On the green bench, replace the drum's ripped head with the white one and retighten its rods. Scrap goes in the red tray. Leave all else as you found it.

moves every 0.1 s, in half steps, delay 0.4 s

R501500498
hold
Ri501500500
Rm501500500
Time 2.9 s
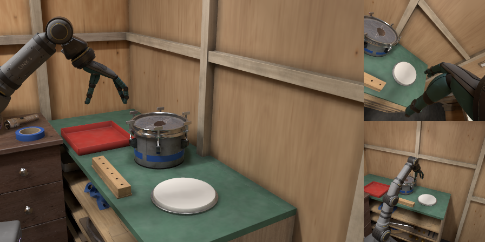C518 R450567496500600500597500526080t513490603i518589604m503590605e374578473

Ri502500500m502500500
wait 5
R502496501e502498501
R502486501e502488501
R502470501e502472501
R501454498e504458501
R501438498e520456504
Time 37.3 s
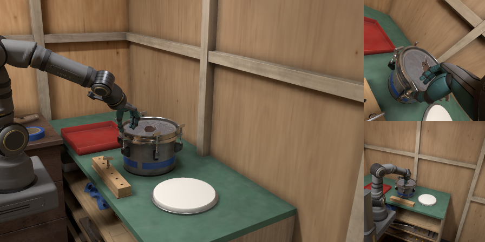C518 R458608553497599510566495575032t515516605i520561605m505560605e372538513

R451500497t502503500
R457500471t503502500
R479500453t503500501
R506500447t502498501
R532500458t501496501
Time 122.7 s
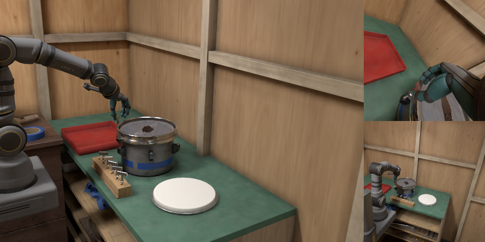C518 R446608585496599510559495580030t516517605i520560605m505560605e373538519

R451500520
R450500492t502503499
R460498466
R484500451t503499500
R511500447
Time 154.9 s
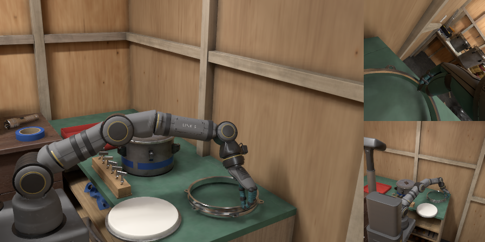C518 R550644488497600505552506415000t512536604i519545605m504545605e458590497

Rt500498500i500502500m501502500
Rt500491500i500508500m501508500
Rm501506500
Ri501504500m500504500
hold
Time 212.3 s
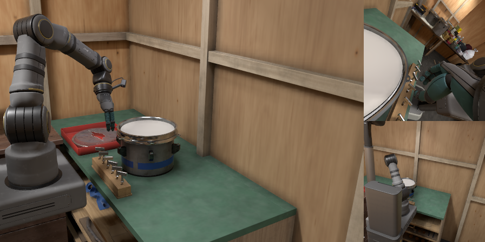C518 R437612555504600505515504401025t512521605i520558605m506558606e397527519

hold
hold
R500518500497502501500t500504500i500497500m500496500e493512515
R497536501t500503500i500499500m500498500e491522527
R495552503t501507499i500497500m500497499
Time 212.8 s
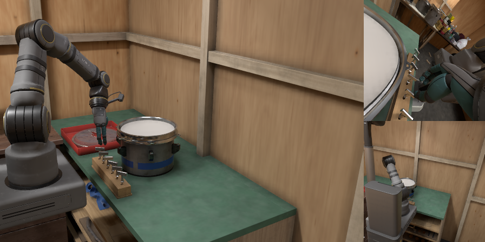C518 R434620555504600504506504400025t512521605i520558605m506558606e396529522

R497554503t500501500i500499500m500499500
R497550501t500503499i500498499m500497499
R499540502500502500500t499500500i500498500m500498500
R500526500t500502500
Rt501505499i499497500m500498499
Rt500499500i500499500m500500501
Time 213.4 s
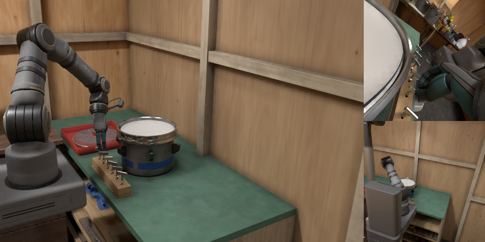C518 R433628555504600503505503400017t513525604i520555605m505555605e395533528

Rt500500501i500498500m500498500
Rt500502501i500496500m500496500
Rm500495500
Rt500505500i500495500m500495500
Rt500505500i500496500m500495500
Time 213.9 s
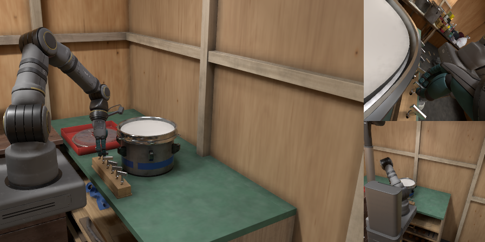C518 R433632555504600503504502400012t513527604i520552605m506553605e395535529

Rt500505500i500495500m500495500
Rt500503499i500499500m500499500
Rt500508497i499498499m499498498
Rt501512495i499496498m499496497
hold
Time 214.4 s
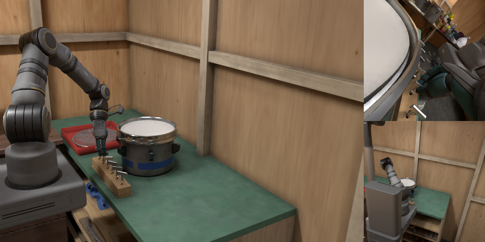C518 R433632555504600503504502400003t513531605i520547606m506546606e395535529

Rt501511496i499494497m500494497
hold
Ri499494498
hold
hold
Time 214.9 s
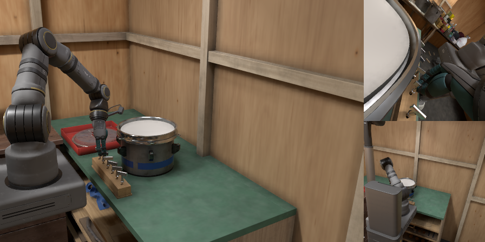C518 R433632555504600503504502400001t513532604i520547605m505547605e395535529

R503482499
R503462497
R506442496
R506428494500498500500
R511408504504488501500
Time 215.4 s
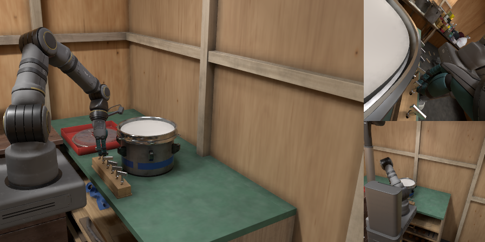C518 R433632555504600503504502400001t513532604i520546605m506546605e395535529

R518390516508474502500
R528368532513460504500
R538356546515448505500
R549352562515436505500
R559360578514428502500
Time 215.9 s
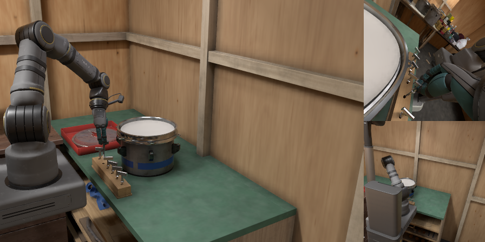C518 R434617556503600505509505401001t513532604i520546605m506546605e395528521

R568378595513418498500
R575402612511412493500
R580436624506406487500
R582468630501404484500
R579504626497404478500
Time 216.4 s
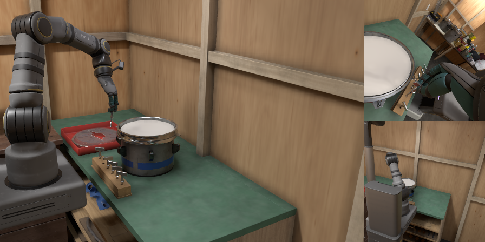C518 R443589569496599515550515414001t513532604i520546605m506546605e398523513

R573530618493408475500
R559550599492418472500
R547560576492432474500
R529562547493454481500
R517556525497474489500
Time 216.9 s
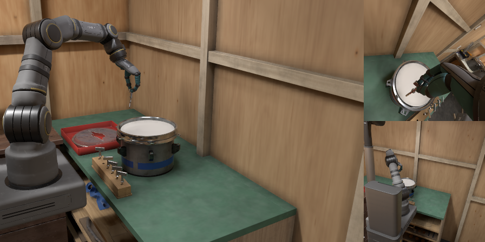C518 R458583593497599512592507462001t513532604i520546605m506546605e402530524

R508542509
R501522503
hold
hold
hold
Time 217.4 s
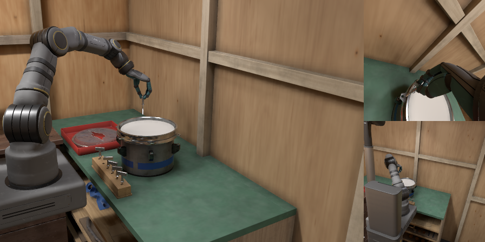C518 R464594604506599508600495492001t513532604i520546605m506546605e403534529

R504508499503500499500
R505516497
R505524497503500499500
R505524497503500499500
hold
R503508497
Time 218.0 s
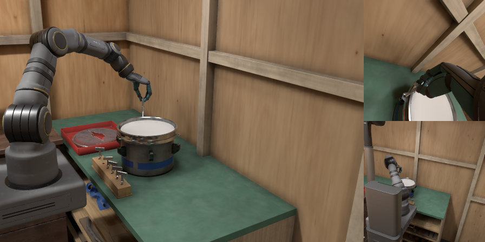C518 R464596604506599509600494492001t513532604i520546605m506546605e403535529

Rt502511497i498494498
hold
hold
hold
R501514498
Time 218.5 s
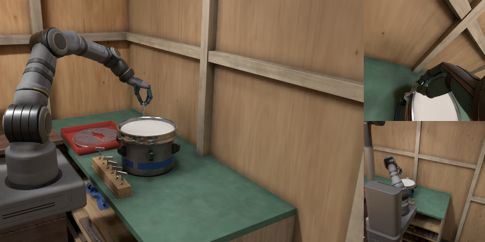C518 R465599604507599510599494492001t513532604i520546605m506546605e402535529

R503530499
R503542499
R503542499502500501500
R501534496
R501526496
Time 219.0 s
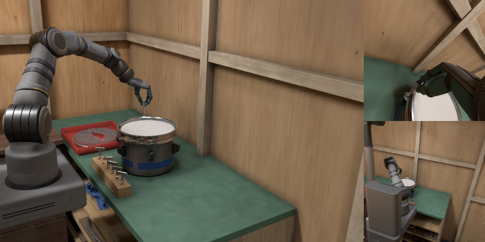C518 R465600604507599510599494492001t513532605i520547605m506546605e402535530

hold
hold
hold
Rt501509497i499495498m499496498
Rt500503499i500498499m500499499
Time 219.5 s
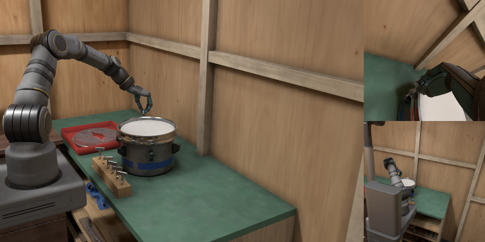C518 R465608603507599511600494492001t513532605i520547605m506546605e402537531

Rt500499500i500501500m500501500
Rt500499500i500501500m500501500
Rt500498500i500502500m500502500
Rt500498500i500502500m500502500
Rt500494500i500506500m500505500
Rt500490500i500510500m500510500
Rt500489499i500510500m500511500
Rt500493499
hold
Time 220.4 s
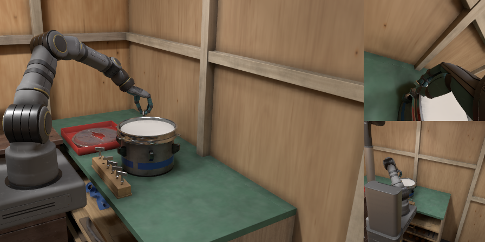C518 R465608604507599511600494492009t513528605i520550605m506550605e402537531

hold
R504498501499500502500
R518496516497500501500
R537494529495500503500
R556496522
R561498505
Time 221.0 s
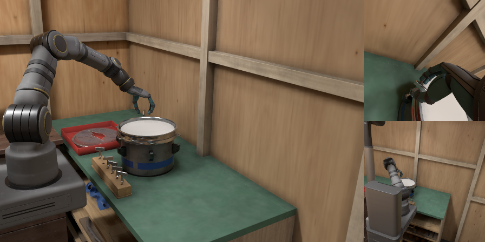C518 R465608604507599511600494492029t513518604i520560606m506561605e402537531

R550498474
R530498453500500500500t500502500
R494500446
R467500454t498503500
R449500483
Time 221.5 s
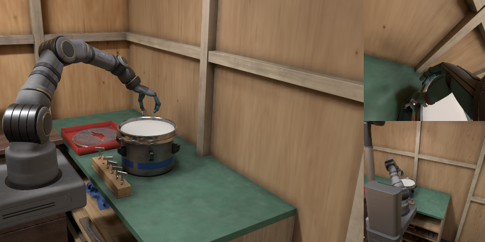C518 R473608607506599509600495492032t513516604i520560606m506561605e408542535

R447500514
R468500540t498498501
R495500553t499497501
R528500545t500496501
R549500524t503497500
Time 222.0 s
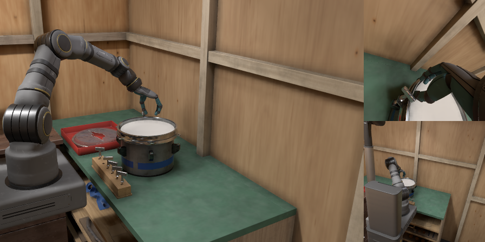C518 R470607599506599509600495492027t513521604i520560606m506561605e404536530

R556500491
R546500462t503502499
R515500446t502504499
R484500446t500504499
R456500467t498503500
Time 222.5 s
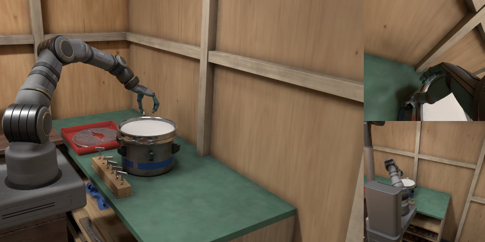C518 R471608607506600508600495493034t511514605i520560606m506561605e408542535

R445500495
R456500526
R478500548t498498500
R511500552t499497500
R538500539
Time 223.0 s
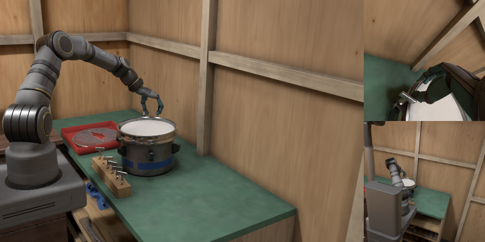C518 R471608599506599509600495492027t514521604i520560606m506561605e404536530

R553500511t503498501
R555500480
R534500454t503502500
R504500442t501504500
R471498453
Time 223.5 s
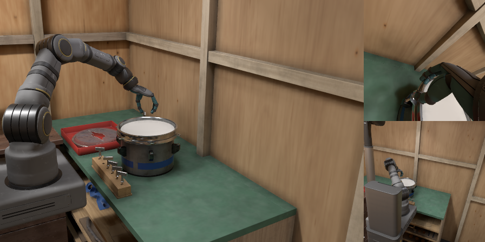C518 R470608607506600508600495493032t510516604i520560606m506561605e407542535

R449500475t497503500
R448500511
R461500538t497499500
R492500550t499497500
R521500551
